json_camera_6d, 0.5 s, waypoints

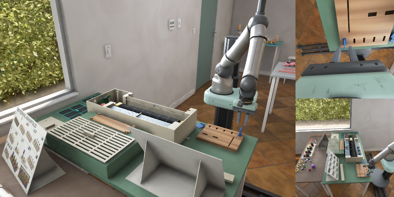R 514 131 1171, 2 92 40, -81 -21 54, 26. Base. Camera 688, -2 -92 -40
{"arm": {"position": [0.514, 0.131, 1.171], "rotation": [-0.581, 0.336, -0.741, -0.814, -0.212, 0.541], "gripper": 0.026}, "base": [0.000, 0.000, 0.000]}

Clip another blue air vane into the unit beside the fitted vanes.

{"arm": {"position": [0.515, 0.189, 1.196], "rotation": [-0.591, 0.338, -0.732, -0.806, -0.205, 0.556], "gripper": 0.026}, "base": [0.000, 0.000, 0.000]}
